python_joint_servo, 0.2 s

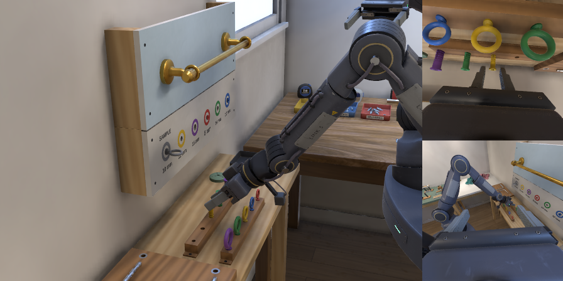R joints -21 -49 -15 113 23 73 127, 223 -210 458, 53 77 -35, 82 -58 -2, 110. L joints -24 49 -12 101 27 -15 -35, 617 35 71, 72 -21 -66, 29 96 0, 32. Torso joints 474. Camera 519 1079 638, 9 -93 -36, -100 -9 -3
right.servo_j([-0.360, -0.856, -0.256, 1.965, 0.397, 1.279, 2.220])
right.gripper.move(0.110)
left.servo_j([-0.419, 0.858, -0.203, 1.767, 0.477, -0.259, -0.604])
left.gripper.move(0.032)
torso.move(0.474)

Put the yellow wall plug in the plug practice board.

left.servo_j([-0.409, 0.879, -0.198, 1.743, 0.472, -0.258, -0.602])
